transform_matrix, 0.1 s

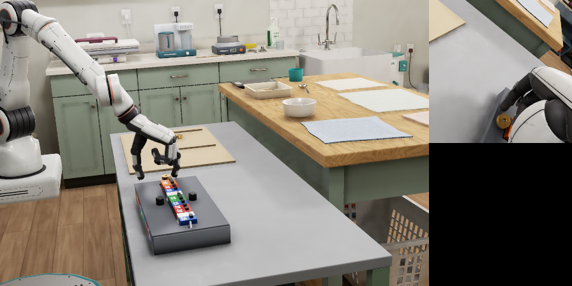R 494 -332 81, -6 1 -100, 100 2 -6, 51, tips 21 19 176, 21 120 178, 9 62 105, -14 57 94, -30 56 85. Base. Camera 339 -1883 605, 20 94 -27, 97 -23 -5
matrix: -0.023 0.998 -0.060 0.494 1.000 0.023 0.006 -0.332 0.008 -0.060 -0.998 0.081; gripper: 0.051; thumb: 0.021 0.019 0.176; index: 0.021 0.120 0.178; middle: 0.009 0.062 0.105; ring: -0.014 0.057 0.094; little: -0.030 0.056 0.085
base: 0.000 0.000 0.000

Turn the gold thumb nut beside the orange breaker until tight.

matrix: -0.020 0.998 -0.055 0.475 1.000 0.021 0.002 -0.315 0.003 -0.055 -0.999 0.082; gripper: 0.049; index: 0.021 0.115 0.178; ring: -0.014 0.057 0.093; little: -0.031 0.056 0.084
